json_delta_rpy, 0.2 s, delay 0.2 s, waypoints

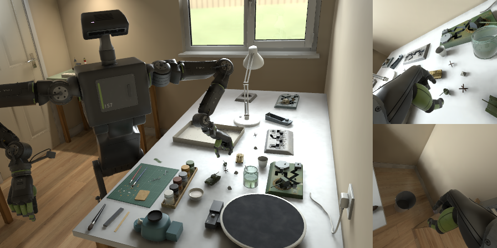R 358 -398 902, -1 0 -100, 99 -17 -1, 12, tips 15 28 124, 15 66 125, 7 43 74, -10 40 66, -22 39 59. L 225 439 814, -1 0 -100, -17 -99 0, 28, tips 15 -17 124, 15 -76 125, 6 -43 75, -10 -40 66, -21 -39 60. Base. Camera 1334 -228 1567, -84 36 -41, 42 90 -7

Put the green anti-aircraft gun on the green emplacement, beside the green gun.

{"right": {"position": {"x": -0.2, "y": 0.0, "z": 0.1}, "thumb": {"thumb_x": 0.1, "thumb_y": 0.2, "thumb_z": 0.0}, "index": {"index_x": 0.3, "index_y": -0.4, "index_z": -0.1}, "middle": {"middle_x": -0.1, "middle_y": 0.2, "middle_z": 0.1}, "ring": {"ring_x": -0.1, "ring_y": 0.0, "ring_z": -0.3}, "little": {"little_x": 0.2, "little_y": 0.0, "little_z": 0.0}}, "left": {"position": {"x": -0.3, "y": 0.3, "z": -2.3}, "rotation": {"roll": 0.2, "pitch": 0.1, "yaw": -0.6}, "thumb": {"thumb_x": -0.1, "thumb_y": 0.4, "thumb_z": 0.2}, "index": {"index_x": 0.4, "index_y": -0.4, "index_z": -0.3}, "middle": {"middle_x": 0.0, "middle_y": 0.0, "middle_z": 0.1}, "ring": {"ring_x": -0.1, "ring_y": 0.3, "ring_z": -0.5}, "little": {"little_x": -0.1, "little_y": -0.1, "little_z": -0.4}}, "base": {"forward": -0.1, "left": 0.0, "turn_left": 0.0}}
